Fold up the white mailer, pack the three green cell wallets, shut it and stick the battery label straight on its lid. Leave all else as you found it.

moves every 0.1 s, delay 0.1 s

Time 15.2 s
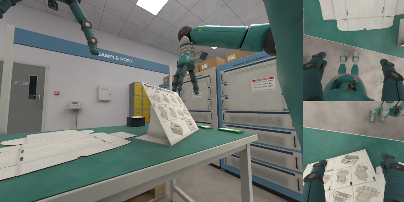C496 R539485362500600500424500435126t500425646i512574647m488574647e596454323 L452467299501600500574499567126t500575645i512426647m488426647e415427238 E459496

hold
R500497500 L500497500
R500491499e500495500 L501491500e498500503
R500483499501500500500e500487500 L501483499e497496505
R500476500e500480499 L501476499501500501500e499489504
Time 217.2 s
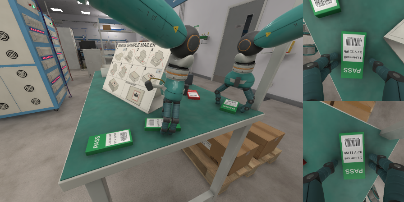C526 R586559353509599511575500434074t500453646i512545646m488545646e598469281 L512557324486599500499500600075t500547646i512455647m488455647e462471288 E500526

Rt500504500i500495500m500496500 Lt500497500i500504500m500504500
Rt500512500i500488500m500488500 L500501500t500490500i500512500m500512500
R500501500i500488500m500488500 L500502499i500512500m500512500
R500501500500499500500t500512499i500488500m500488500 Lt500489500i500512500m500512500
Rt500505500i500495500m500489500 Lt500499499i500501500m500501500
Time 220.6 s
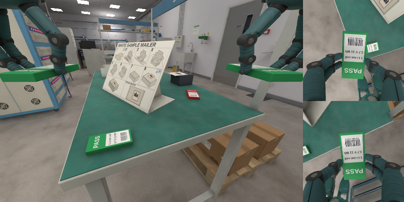C526 R555512302500599514600500501050t500466645i512534646m488534646e617434256 L448510302500599514600500500051t500534645i512467646m488467646e385438257 E500526

hold
B499502498
B498504495
L499500500 B497506492
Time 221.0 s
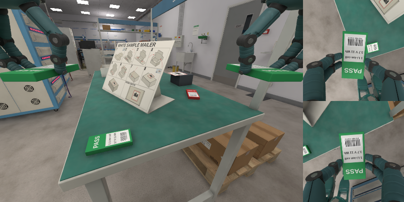C526 R555512302500599514600500501050t500466645i512534646m488534646e617434256 L448510302500599513600500501051t500534645i512467646m488467646e385438257 E500526

B497509488
B496512484
B494514481
R499500500 B493516478
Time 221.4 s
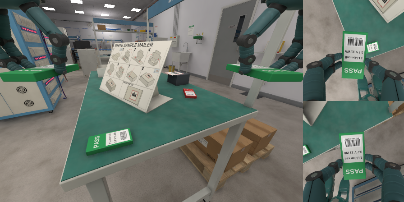C526 R555512302500599514600500500050t500466645i512534646m488534646e617434256 L448510302500599513600500501051t500534645i512467646m488467646e385438257 E500526

B492519475
B491522471
B491524468
B490526466
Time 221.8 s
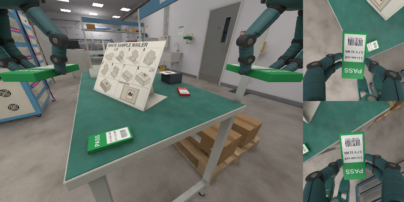C526 R555512302500599514600500500050t500466645i512534646m488534646e617434256 L448510302500599513600500501051t500534645i512467646m488467646e385438257 E500526

B489527463
B489529460
B488532458
B487534456
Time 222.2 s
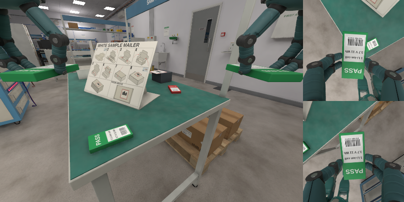C526 R555512302500599514600500500050t500466645i512534646m488534646e617434256 L448510302499599513600500501051t500534645i512467646m488467646e385438257 E500526

B487535454
B487536452
B486537450
B485538449
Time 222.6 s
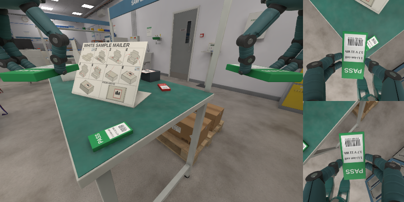C526 R555512302500599514600500500050t500466645i512534646m488534646e617434256 L448510302500599513600500501051t500534645i512467646m488467646e385438257 E500526

B485539448
B485540447
B485541446
B485541446
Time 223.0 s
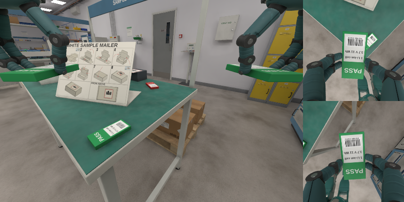C526 R555512302500599514600500500050t500466645i512534646m488534646e617434256 L448510302500599513600500501051t500534645i512467646m488467646e385438257 E500526

B485541446
B485541445
B485541445
B485541446
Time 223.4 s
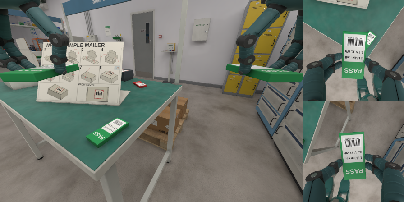C526 R555512302500599514600500500050t500466645i512534646m488534646e617434256 L448510302500599513600500501051t500534645i512467646m488467646e385438257 E500526

B485540447
B485539448
B485539449
B486538450
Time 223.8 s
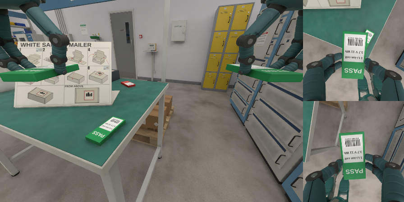C526 R555512302500599514600500500050t500466645i512534646m488534646e617434256 L448510302500599513600500501051t500534645i512467646m488467646e385438257 E500526

B486536451
B487535453
B487534456
B488532458
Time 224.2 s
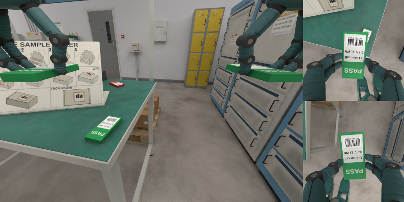C526 R555512302500599514600500500050t500466645i512534646m488534646e617434256 L448510302500599513600500501051t500534645i512467646m488467646e385438257 E500526

B488530460
B489528462
B490526465
B491524468
